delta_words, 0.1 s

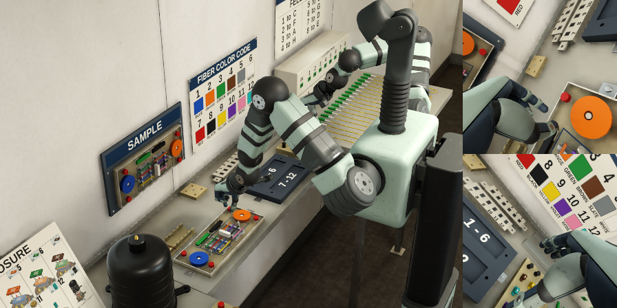R 218 1017 1864, 0 100 -1, -85 0 52, 81, tips 13 -10 103, 18 89 104, 3 90 105, -11 90 102. L -34 1134 1568, -3 100 3, 64 4 -77, 8, tips 13 -24 104, 13 -52 105, 5 -37 62, -8 -34 55. Base. Camera 1194, -1 52 85, 100 2 0

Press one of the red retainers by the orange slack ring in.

R right 0 L right 2 down 3 away 21 cw 4 close 6t500496500i500505500m500500500r500500500 B500500500
